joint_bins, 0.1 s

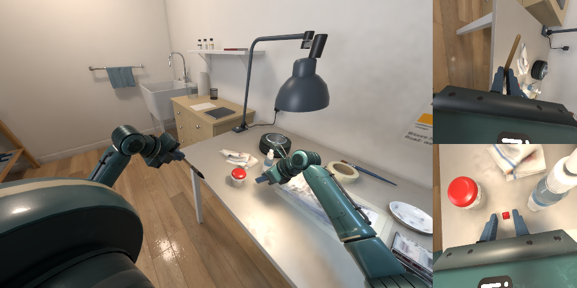R joints 54 -5 -43 61 50 -75 150, 569 116 35, 17 55 -81, 95 -31 -2, 32. L joints -9 43 34 137 53 -90 80, 395 395 147, 70 -2 -71, 65 -39 66, 8. Torso joints 287. Base. Head 32 33. Camera 105 48 485, 71 45 -55, 54 -84 0

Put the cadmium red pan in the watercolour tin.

128 126 128 124 128 131 126 75 128 128 128 128 128 128 128 0 128 128 128 128 128 128
